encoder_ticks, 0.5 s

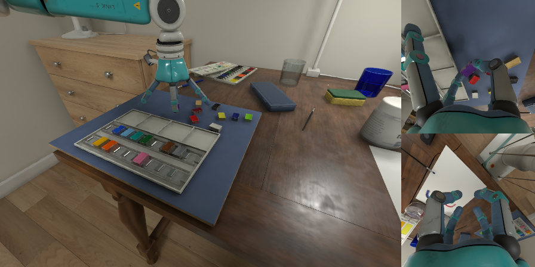R joints 71 77 -59 134 97 -90 -18, 336 -271 209, 0 1 -100, 0 100 1, 34, tips 0 -24 123, 24 0 123, 0 24 123, -24 0 123. L joints 57 56 -62 91 -105 82 79, 491 307 46, 1 0 -100, 82 57 1, 24, tips 0 19 123, 90 0 113, 0 -19 122, -89 0 115. Torso joints 420. Base. Head 29 37. Camera 153 42 266, 70 39 -60, 48 -87 0
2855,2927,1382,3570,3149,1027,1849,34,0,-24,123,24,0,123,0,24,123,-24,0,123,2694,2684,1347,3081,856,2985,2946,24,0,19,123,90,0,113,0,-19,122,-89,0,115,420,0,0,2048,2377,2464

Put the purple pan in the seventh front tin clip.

2855,2927,1382,3570,3149,1027,1849,34,0,-24,123,24,0,124,0,24,124,-24,0,124,2629,2756,1321,3405,804,2988,2963,9,0,10,119,80,0,120,0,-7,117,-85,0,117,420,0,0,2048,2379,2464
